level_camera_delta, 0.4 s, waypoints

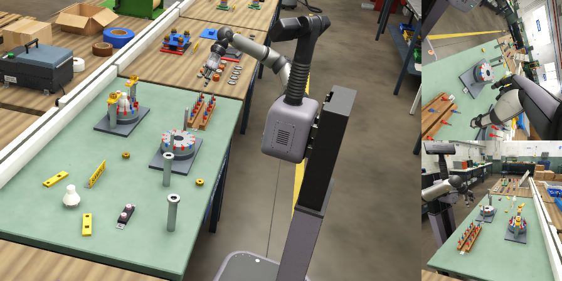R 76 773 1790, -25 97 6, -21 0 -98, 49, tips 13 -3 105, 13 81 105, 5 37 63, -9 34 56. Base. Camera 1000, 6 51 86, 99 -11 0

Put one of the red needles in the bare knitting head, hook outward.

R500593500500500500473t500519500i500480500m500500500r500500500
